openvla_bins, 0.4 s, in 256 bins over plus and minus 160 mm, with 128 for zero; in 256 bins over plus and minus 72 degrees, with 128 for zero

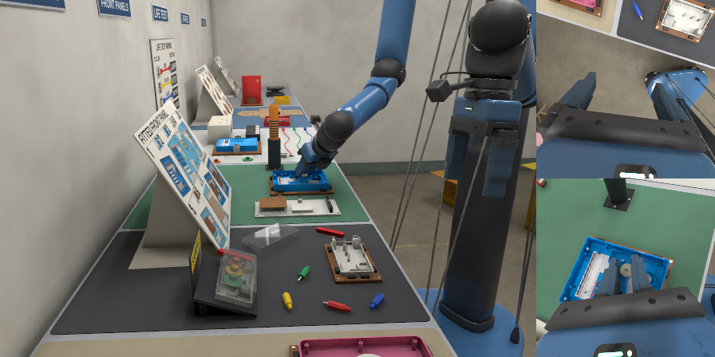R 105 -25 1256, -33 48 81, 87 -18 46, 22. L 314 2 654, -5 97 23, -12 -24 96, 94. Base. Camera 1227, -2 -95 -32

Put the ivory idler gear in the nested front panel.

128 131 129 128 128 128 52 128 128 128 128 128 128 255 128 128 128
